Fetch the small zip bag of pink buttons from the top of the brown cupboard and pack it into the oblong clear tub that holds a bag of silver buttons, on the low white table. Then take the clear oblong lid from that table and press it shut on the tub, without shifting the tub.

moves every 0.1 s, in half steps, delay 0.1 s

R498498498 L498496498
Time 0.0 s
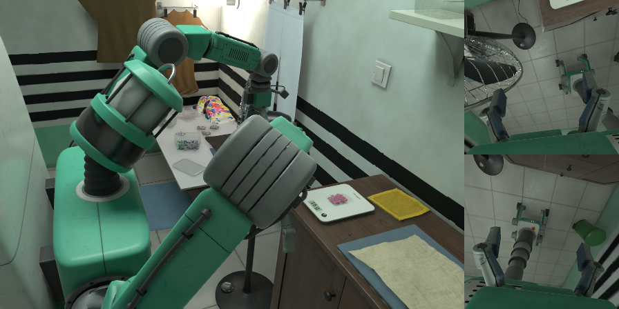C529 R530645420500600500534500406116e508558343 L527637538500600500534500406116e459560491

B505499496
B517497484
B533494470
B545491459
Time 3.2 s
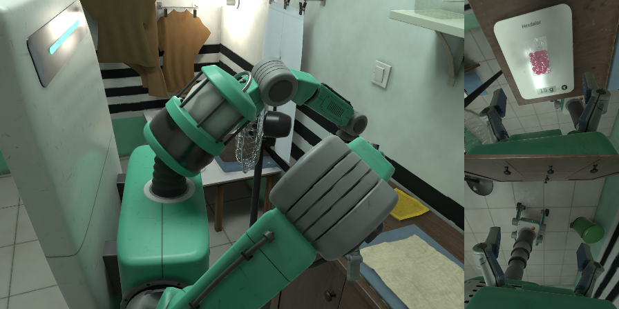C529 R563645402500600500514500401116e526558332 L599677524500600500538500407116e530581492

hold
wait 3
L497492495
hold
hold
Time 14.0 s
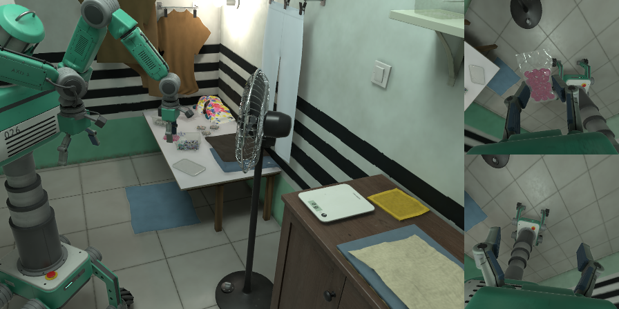C529 R394645506500600500460500408116e325559470 L447677602500600500482500402038e389560608

B451559499
B451559499
B451559500
B452558500
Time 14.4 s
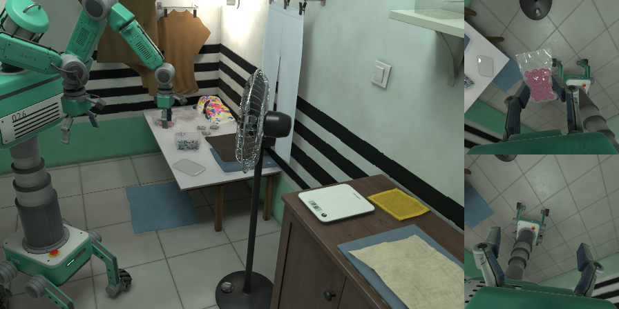C529 R385645537500600500460500408116e316559501 L438677633500600500482500402038e380560640

B452558500
B453557500
B453556500
B454555500
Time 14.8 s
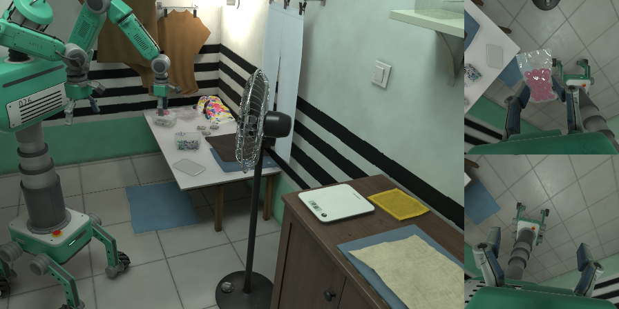C529 R376645568500600500460500408116e307559532 L430677664500600500482500402038e371560670

B456554500
B457552500
B459549500
B460547500
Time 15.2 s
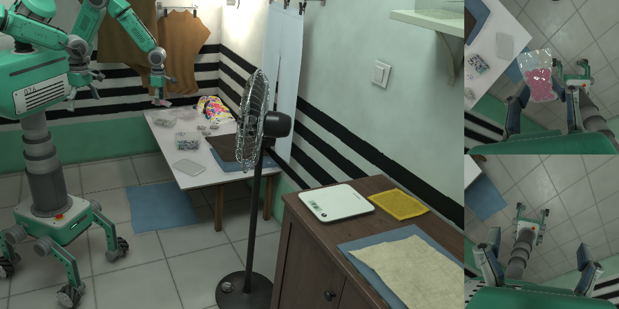C529 R368645597500600500460500408116e299559560 L422677693500600500482500402038e363560698

B462545499
B465543499
B467540500
B469538500
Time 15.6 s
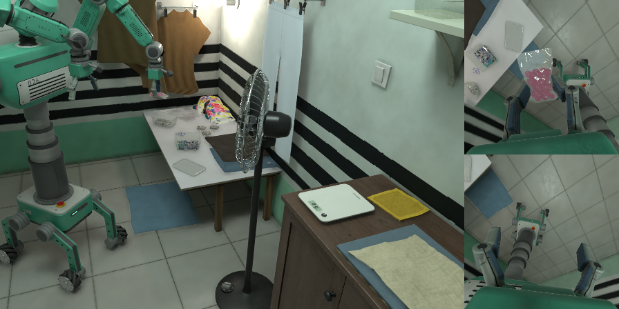C529 R361645621500600500460500409116e292559583 L415677716500600500482500402038e356560721

B472534500
B475531500
B477527500
B480524500
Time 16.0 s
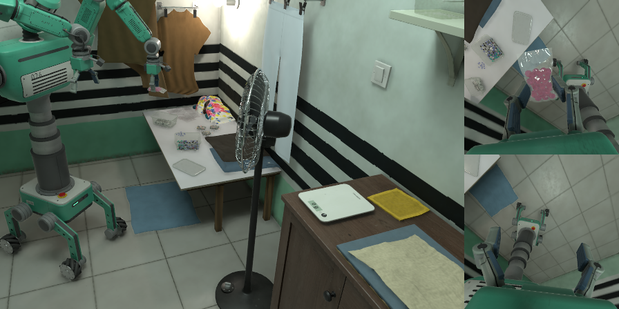C529 R356645639500600500460500409116e287559600 L410677734500600500482500402038e352560738

B483520500
B486517500
B489513500
B492510500
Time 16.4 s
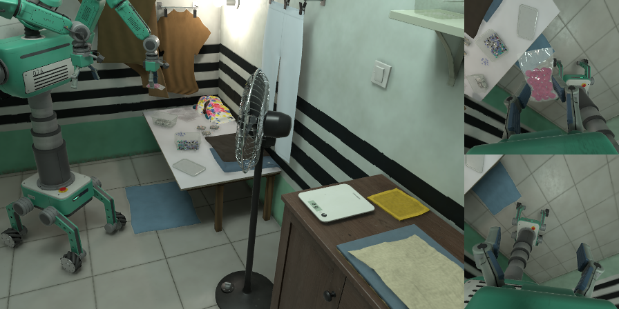C529 R353645649500600500460500409116e284559609 L407677744500600500482500402038e349560747

B495506500
hold
hold
hold
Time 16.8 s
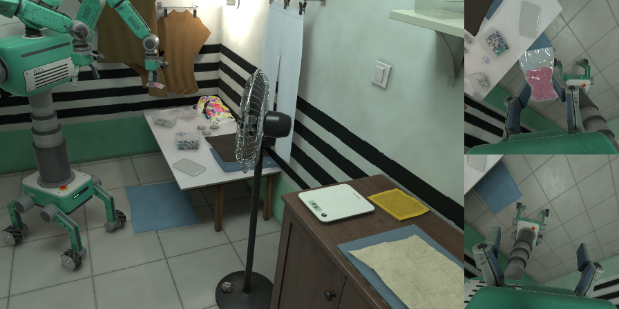C529 R352645652500600500460500409116e284559611 L406677747500600500482500402038e348560749

hold
hold
hold
hold
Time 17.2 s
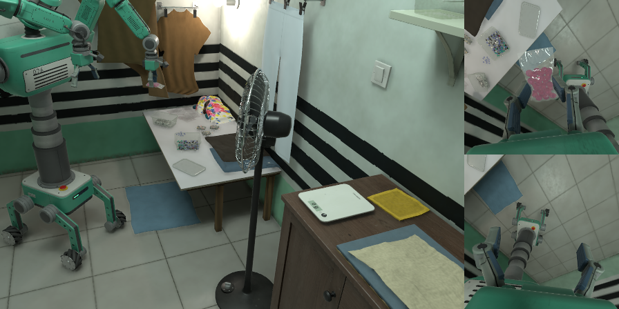C529 R352645651500600500460500409116e284559611 L406677747500600500482500402038e348560750

hold
hold
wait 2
R498502500 L498500500
R498510500e504516499 L498510500e504516499
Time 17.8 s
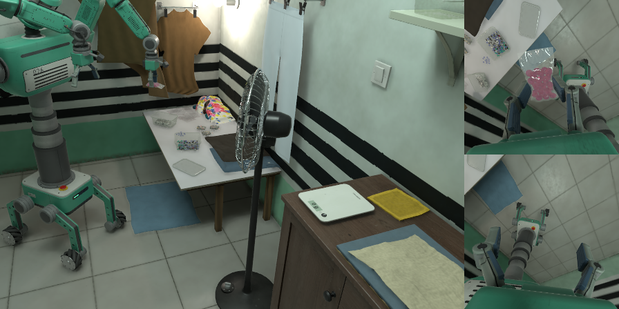C529 R352645651500600500460500409116e284559611 L406677747500600500482500402038e349560750

R498522500e504528499 L498522500e502528498
R496532499e502538498 L498530500e502538498
R496538499e504542499 L498536500e505542497
R496548499e508544500 L496546499e509548498
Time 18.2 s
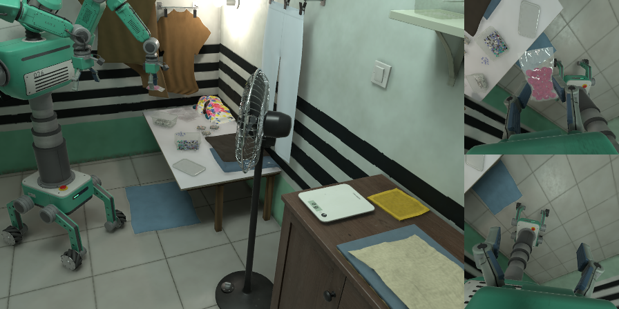C529 R352651651500600500460500409116e284565611 L406683747500600500482500402038e349567750

R498548500e508544502 L496548499e509548498
R498540500e506544501 L498542500e506546499
R498536500e504544499 L498536500e502544498
R498538500e504544499 L498536500e502544498
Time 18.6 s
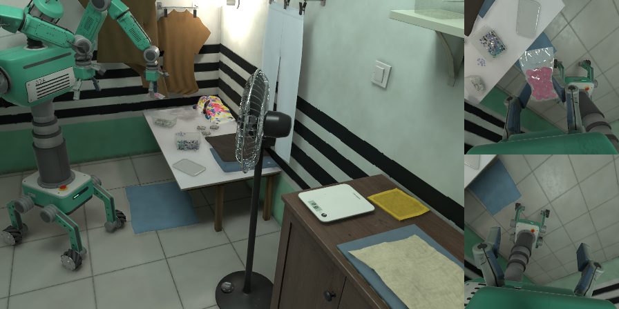C529 R352661651500600500460500409116e285574611 L406694747500600500482500402038e350576750

R498540500e504544499 L498538500e504544499
R498538500e504544499 L498538500e502544498
R496538499e504544499 L498538500e503544497
R496536499e502544498 L498536500e502544498
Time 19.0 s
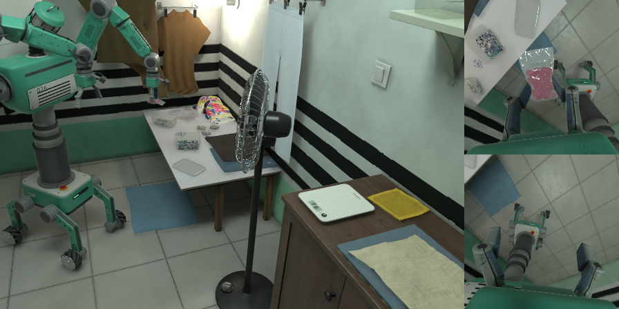C529 R352670651500600500460500409116e285583611 L406703747500600500482500402038e350585750

R498538500e504544499 L498536500e502544498
R498540500e504544499 L498538500e504544499
R498538500e504544499 L498536502e502544498
R496540499e504544499 L498540500e504546499
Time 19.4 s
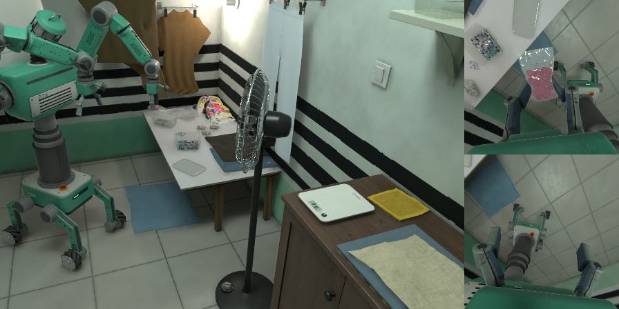C529 R352679651500600500460500409116e285592611 L406711747500600500482500402038e350594750

R496540499e504544499 L498538500e503546497
R498538500e502544500 L498536500e502544498
R498538500e504544501 L498538500e502544498
R498538500e504544499 L498538500e504544499
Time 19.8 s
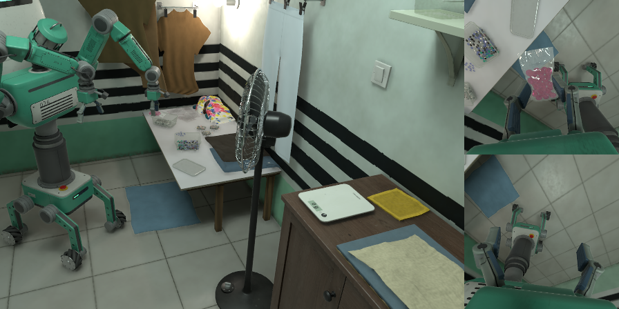C529 R352688651500600500460500409116e285601611 L406720747500600500482500402038e350603750

R498538500e504544499 L498538500e502544498
R498536500e502544498 L498534500e500542498
R498528502e500542498 L498528500e496540499
R498518500e500532498 L498516500e496530499
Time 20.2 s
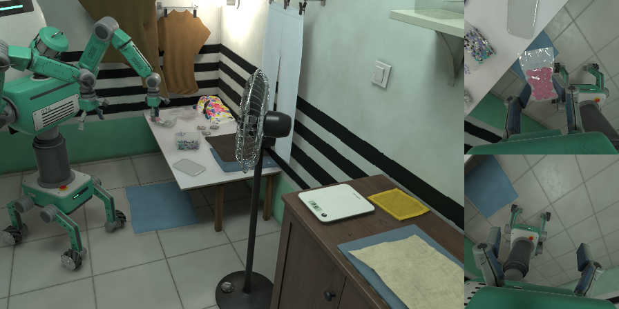C529 R352697651500600500460500409116e284610611 L406729747500600500482500402038e349612750

L498506500
hold
hold
hold
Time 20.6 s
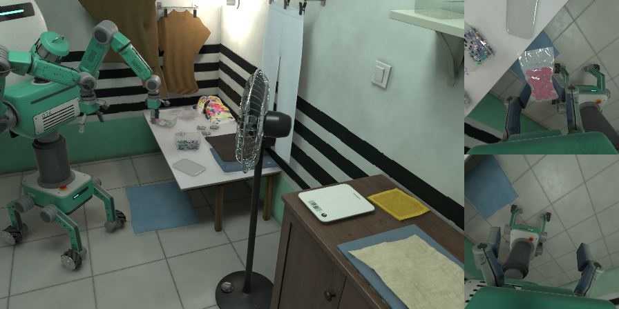C529 R352698651500600500460500409116e284612611 L406730747500600500482500402038e349613750

hold
hold
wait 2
L498500510
L499506524
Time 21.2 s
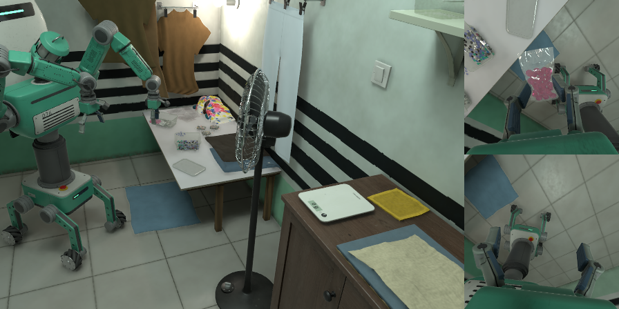C529 R352698651500600500460500409116e284612611 L406731747500600500482500402038e349613750

L500514547500502500500
L502522566500504500500
L504528585500504500500
L505532597500504498500
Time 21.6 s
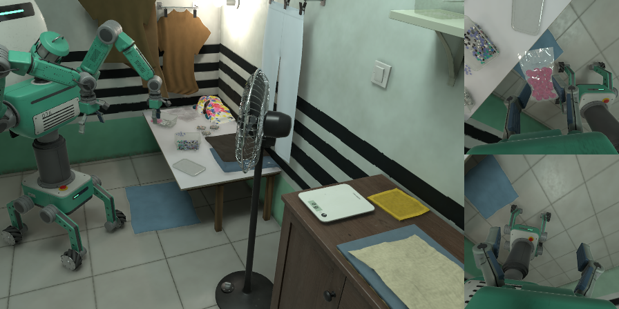C529 R352698651500600500460500409116e284612611 L407736761500600500480500402038e354614759

L504534601500506500500
L502534603500506500500
L502534601502506498500
L504532601502504498500
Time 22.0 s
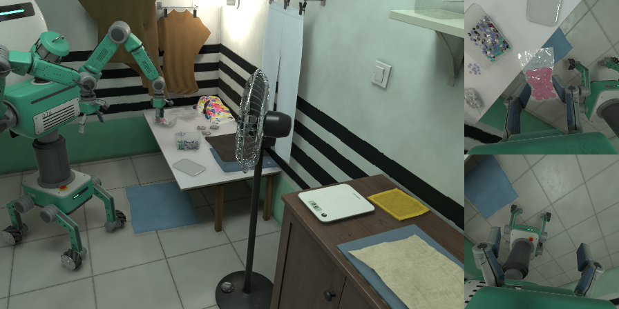C529 R352698651500600500460500409116e284612611 L407744783500600500475500403038e361618776

L504532601500504500500
L504532601500504500500
L502534601502506498500
L502532601502506498500
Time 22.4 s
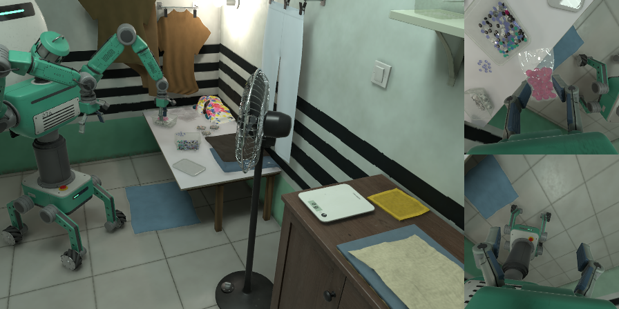C529 R352698651500600500460500409116e284612611 L409752805500600500472499404038e366625793

L500530602502506498500
L496530602502506500500
L492528601500506500500
L490526602500506498500
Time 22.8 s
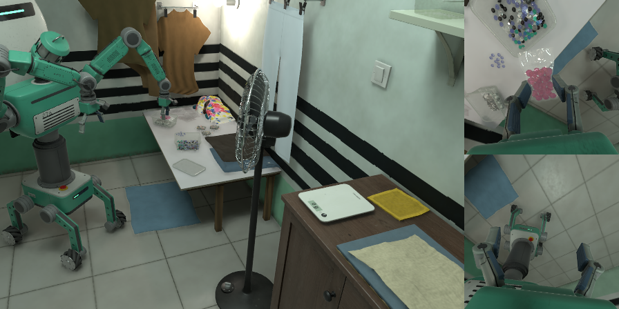C529 R352698651500600500460500409116e284612611 L408759827499600499468499405038e366633809

L485524603502506498500
L483524603502506498500
L480522602500508500500
L476520601500508500500
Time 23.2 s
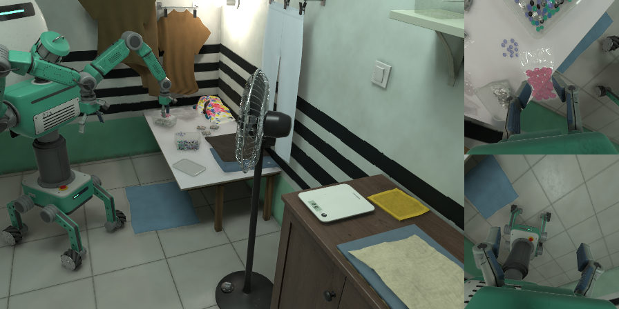C529 R352698651500600500460500409116e284612611 L405765849500600499463499407038e362641825

L474518601502508498500
L472518600502508498500
L472520600502508500500e481550551
L472520598502506500500e491552539
